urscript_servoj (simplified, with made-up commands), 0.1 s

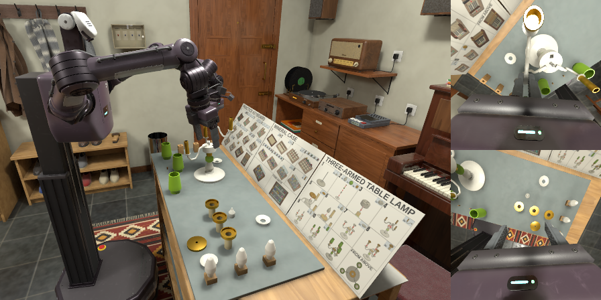R joints 144 55 -132 89 -82 29 86, 529 -363 370, 18 11 -98, 53 -85 0, 80. L joints 116 5 -127 59 -75 39 103, 607 95 269, -1 1 -100, -61 -79 -1, 10. Torso joints 758. Base. Camera 450 -1202 714, 15 90 -41, 99 -16 1
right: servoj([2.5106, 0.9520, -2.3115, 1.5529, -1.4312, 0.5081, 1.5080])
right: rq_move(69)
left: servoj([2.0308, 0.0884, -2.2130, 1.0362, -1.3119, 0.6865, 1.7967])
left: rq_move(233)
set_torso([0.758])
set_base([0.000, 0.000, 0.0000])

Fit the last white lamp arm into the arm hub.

right: servoj([2.5093, 0.9520, -2.3111, 1.5539, -1.4298, 0.5075, 1.5093])
left: servoj([2.0321, -0.0296, -2.2287, 0.9721, -1.2821, 0.7492, 1.9825])
left: rq_move(255)
set_base([0.000, 0.000, 0.0003])
